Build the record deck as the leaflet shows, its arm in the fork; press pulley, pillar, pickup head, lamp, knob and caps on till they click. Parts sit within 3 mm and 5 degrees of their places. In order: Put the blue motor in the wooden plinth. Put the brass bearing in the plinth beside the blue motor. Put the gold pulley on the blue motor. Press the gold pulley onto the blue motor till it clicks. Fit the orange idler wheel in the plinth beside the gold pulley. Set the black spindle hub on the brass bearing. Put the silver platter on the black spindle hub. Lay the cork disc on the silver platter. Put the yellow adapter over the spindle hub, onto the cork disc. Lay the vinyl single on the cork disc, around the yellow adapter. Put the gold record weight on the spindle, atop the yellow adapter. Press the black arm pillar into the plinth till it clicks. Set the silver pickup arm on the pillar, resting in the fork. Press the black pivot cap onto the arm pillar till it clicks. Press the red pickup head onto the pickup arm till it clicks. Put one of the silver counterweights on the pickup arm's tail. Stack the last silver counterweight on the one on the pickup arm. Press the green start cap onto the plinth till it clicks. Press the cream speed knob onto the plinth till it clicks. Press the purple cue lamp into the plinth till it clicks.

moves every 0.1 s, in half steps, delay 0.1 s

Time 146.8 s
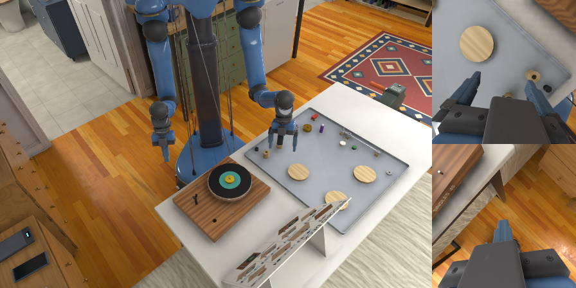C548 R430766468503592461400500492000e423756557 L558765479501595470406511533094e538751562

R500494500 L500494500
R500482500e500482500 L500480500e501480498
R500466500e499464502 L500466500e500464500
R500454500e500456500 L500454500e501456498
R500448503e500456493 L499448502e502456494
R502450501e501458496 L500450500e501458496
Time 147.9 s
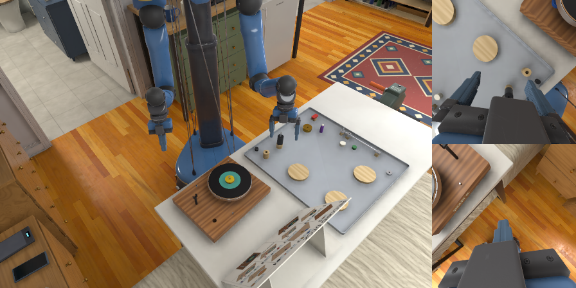C548 R430747468503592461400500492000e423739556 L558746479501595470406511533094e539733561

R499460502e500460500 L502460501e501460498
R500460500e500460500 L500460500e500460500
R500466500e499460504 L500466500e499460502
R500482500e500470507 L500480500e498470506
hold
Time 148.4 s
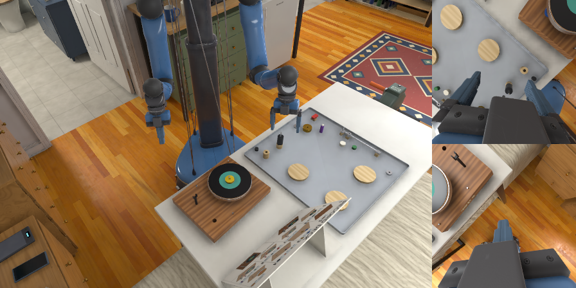C548 R430736468503592461400500492000e423728556 L558736479501595470406511533094e539722562

hold
R500498500
hold
hold
R500498500500500500540 L509506511502492501466
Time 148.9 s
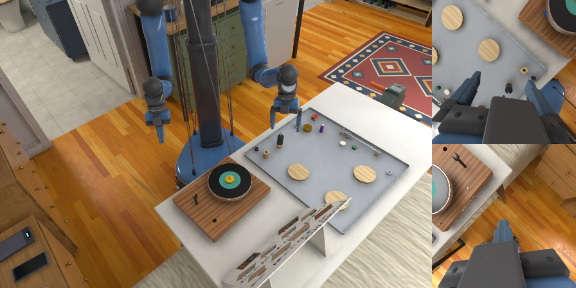C548 R430736468503592461400500492000e423726557 L558735479501595470406511533094e538721562

R500498500500500500540 L523516523502484501500
R502498501500500500540 L541526536500474503500
R502498501500500500540 L553532547502466504500
R500498500500500500531 L560538554502460504500
L561542560502456504500
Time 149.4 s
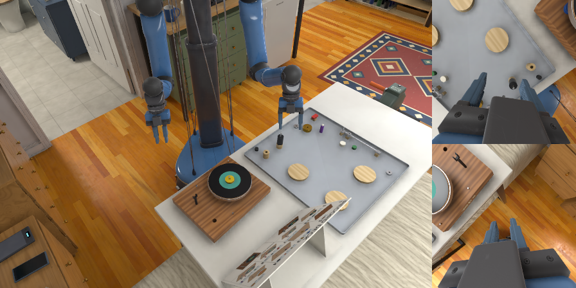C548 R430735468503592461400500492033e423726557 L566740486504596472402509515063e539723568

R499500502 L560544564502454504500
L560542564502454504500
L559542566501454506500
L558544567501454506500
L555544568501454506500
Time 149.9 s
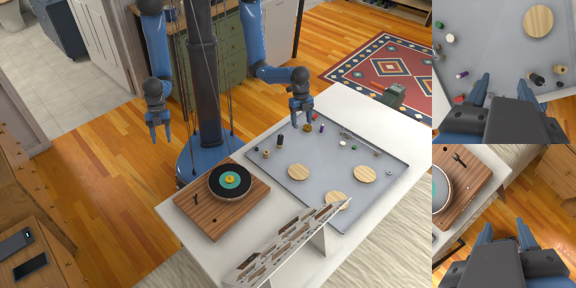C548 R430736468503592461400500492050e423726557 L583752503511597476404504472060e539727581

L552544566500454503500
L546546559500460503500
L535548547500468503500
L519544528499482502500
L506536509
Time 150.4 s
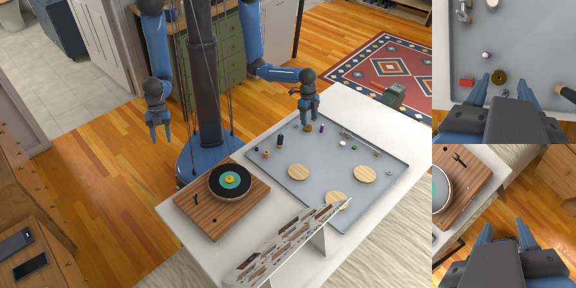C548 R430735468503592461400500492050e423726557 L596765520515597482422500438060e537729589

L500520500
hold
hold
hold
L499508502
